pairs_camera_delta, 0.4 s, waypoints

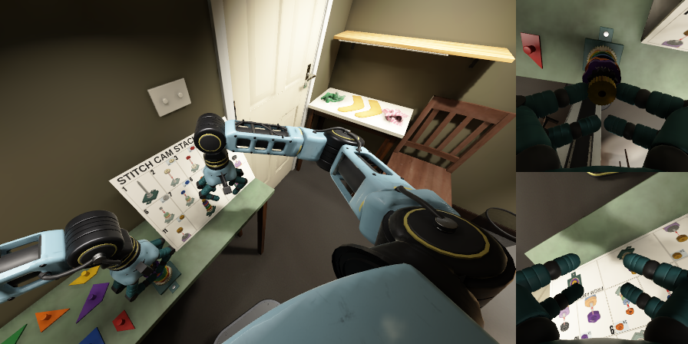R -104 66 536, 0 68 74, -92 29 -27, 40, tips 19 -28 112, 19 28 112, -19 28 112, -19 -28 112. L -266 257 444, 0 68 74, 49 -64 59, 20, tips 19 18 109, 19 -18 109, -19 -8 105, -19 10 105. Base. Camera 613, 0 -68 -74

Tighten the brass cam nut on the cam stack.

R: position x=+0 y=+0 z=+0 rotation rx=+0.0 ry=+0.1 rz=+0.0 thumb thumb_x=+0 thumb_y=+0 thumb_z=+0 index index_x=+0 index_y=+0 index_z=+0 ring ring_x=+0 ring_y=+0 ring_z=+0 | L: position x=-16 y=+7 z=-6 rotation rx=+0.0 ry=+40.5 rz=+43.8 grip=-15 thumb thumb_x=+0 thumb_y=-5 thumb_z=-3 index index_x=+0 index_y=+10 index_z=-6 middle middle_x=+0 middle_y=+0 middle_z=+0 ring ring_x=+0 ring_y=+0 ring_z=+0 | base forward=+0 left=+0 turn_left=+0.0
